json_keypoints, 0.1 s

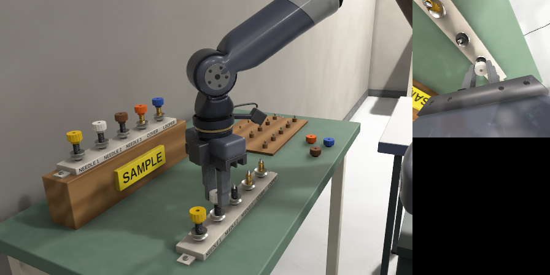R 446 387 64, 0 0 -100, -94 35 0, 25. Base. Camera 123 930 410, 50 -80 -35, -86 -51 -5
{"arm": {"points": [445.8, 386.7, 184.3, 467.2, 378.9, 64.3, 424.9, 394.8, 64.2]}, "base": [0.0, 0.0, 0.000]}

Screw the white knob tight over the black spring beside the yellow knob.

{"arm": {"points": [445.9, 387.2, 183.7, 462.9, 377.3, 63.7, 429.6, 398.0, 63.7]}, "base": [-0.1, 0.0, 0.000]}
